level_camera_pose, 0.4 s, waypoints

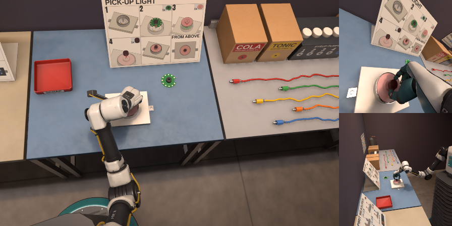R -53 1002 428, -2 100 1, 43 0 90, 18, tips 14 23 125, 15 71 126, 6 43 73, -10 40 66, -22 40 58. Base. Camera 1075, 11 92 36, 99 -12 0
R487751357498600501543500590018t500500500i500500500m500500500r500500500l500500500 B500500500

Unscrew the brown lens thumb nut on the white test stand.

R486751357500600500596500529018m500501501l500500501
